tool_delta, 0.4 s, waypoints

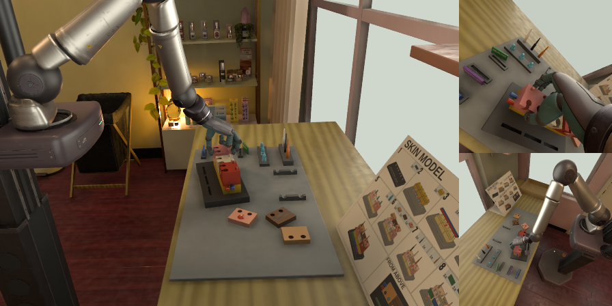R -44 518 1096, -1 100 1, 98 1 19, 59, tips 15 9 124, 24 83 125, 6 83 125, -10 42 57, -22 41 51. Base. Camera 615, -2 43 90, 100 4 0

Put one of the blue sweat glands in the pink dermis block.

R514516460499499493504t500498500i500503500m500502500r500498507l500499506 B500500500
